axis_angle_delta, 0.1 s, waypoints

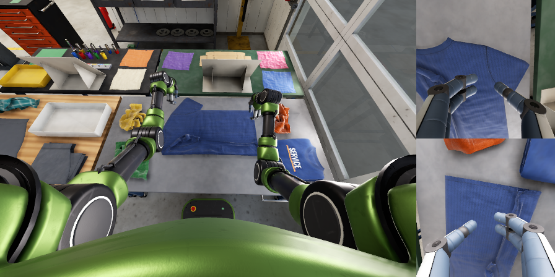R 658 -272 993, 4 0 -100, -97 -23 -3, 31, tips 0 -24 145, 12 23 147, -12 23 146. L 779 221 992, 4 -1 -100, 96 -28 4, 29, tips 0 24 145, 12 -22 147, -12 -22 147. Base. Head 0 62. Camera 100 0 1722, 47 0 -88, 0 -100 0

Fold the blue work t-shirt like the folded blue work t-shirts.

right position: -0.1 0.2 0.1; rotation: 0.09 -1.00 0.00 0.4; gripper: 3.1; thumb: 0.0 0.0 0.0; index: 0.0 0.1 0.0; middle: 0.0 0.0 0.0
left position: -0.2 0.1 0.1; rotation: 0.94 -0.22 -0.25 0.3; gripper: 3.0; thumb: 0.0 0.0 0.0; index: 0.0 0.0 0.0; middle: 0.0 0.0 0.0
base: 2.4 -0.9 -0.2
head: 0.2 0.0
